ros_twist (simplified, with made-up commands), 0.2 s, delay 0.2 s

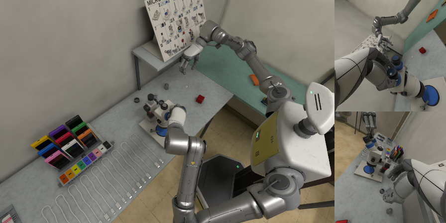R 594 -264 322, -1 9 -100, 60 79 7, 54, tips 13 16 134, 25 86 136, 7 85 136, -11 43 71. L 573 68 313, 38 -40 -84, 5 91 -41, 33, tips 14 -25 134, 26 -74 136, 7 -73 135, -12 -46 60. Base. Camera 501 492 995, 13 -54 -83, -94 -34 7

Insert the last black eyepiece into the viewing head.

right_twist: {linear: {x: 0.097, y: 0.115, z: -0.181}, angular: {x: 0.18, y: -0.21, z: -0.52}}
right_gripper: {position: 0.054}
right_thumb: {thumb_x: 0.000, thumb_y: 0.000, thumb_z: 0.000}
right_index: {index_x: 0.000, index_y: 0.000, index_z: 0.000}
right_middle: {middle_x: 0.000, middle_y: 0.000, middle_z: 0.000}
right_ring: {ring_x: 0.000, ring_y: 0.000, ring_z: 0.000}
left_twist: {linear: {x: -0.051, y: 0.080, z: 0.056}, angular: {x: 0.00, y: 0.00, z: -0.04}}
left_gripper: {position: 0.048}
left_thumb: {thumb_x: -0.001, thumb_y: 0.011, thumb_z: 0.000}
left_index: {index_x: -0.005, index_y: -0.013, index_z: -0.005}
left_middle: {middle_x: 0.000, middle_y: -0.018, middle_z: 0.000}
left_ring: {ring_x: 0.000, ring_y: 0.003, ring_z: 0.028}
cmd_vel: {linear: {x: 0.000, y: 0.000}, angular: {z: 0.00}}
